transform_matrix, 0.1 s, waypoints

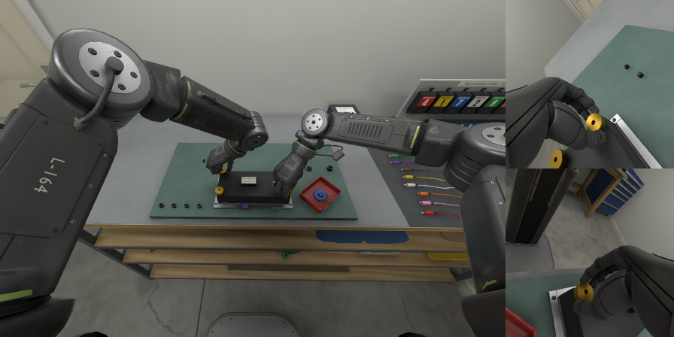R 455 -102 90, -1 0 -100, -68 73 0, 22, tips 13 21 104, 20 55 106, 5 55 105, -8 34 56, -18 33 50. L 533 97 90, 0 0 -100, -12 -99 0, 21, tips 13 -22 105, 21 -56 106, 6 -56 106, -8 -34 55, -18 -33 50. Base. Head 0 49. Camera 133 -1 556, 66 0 -75, 0 -100 0
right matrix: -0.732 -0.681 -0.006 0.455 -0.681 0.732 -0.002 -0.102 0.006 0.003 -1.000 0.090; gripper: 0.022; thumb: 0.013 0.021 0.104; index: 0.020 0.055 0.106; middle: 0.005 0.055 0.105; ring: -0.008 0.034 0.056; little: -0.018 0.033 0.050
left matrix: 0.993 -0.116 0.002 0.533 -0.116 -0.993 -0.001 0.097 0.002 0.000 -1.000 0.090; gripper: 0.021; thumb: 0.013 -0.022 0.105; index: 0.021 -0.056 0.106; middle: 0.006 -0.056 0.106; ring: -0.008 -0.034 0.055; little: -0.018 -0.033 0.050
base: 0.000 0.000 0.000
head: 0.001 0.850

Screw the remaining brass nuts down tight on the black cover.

right matrix: -0.838 -0.546 0.001 0.455 -0.546 0.838 -0.003 -0.102 0.001 -0.003 -1.000 0.089; gripper: 0.006; thumb: 0.012 0.022 0.104; index: 0.020 0.051 0.106; middle: 0.005 0.054 0.105; ring: -0.008 0.034 0.054
left matrix: 0.961 -0.276 0.000 0.533 -0.276 -0.961 -0.001 0.096 0.000 0.001 -1.000 0.089; gripper: 0.006; thumb: 0.013 -0.024 0.104; index: 0.020 -0.055 0.105; middle: 0.006 -0.054 0.105; ring: -0.008 -0.034 0.054
head: -0.015 0.850
